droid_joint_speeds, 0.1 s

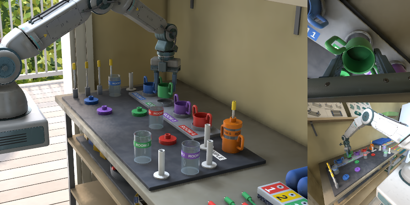R joints -5 56 11 67 -11 58 -28, 696 122 94, 0 -1 -100, 71 -70 0, 59. Torso joints 539. Base. Camera -118 -1502 656, 40 86 -33, 91 -42 0

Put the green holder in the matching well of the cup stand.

[-0.01, 0.11, -0.01, -0.02, -0.01, -0.10, 0.01, 0.49, 0.000, 0.000, 0.000, 0.00]
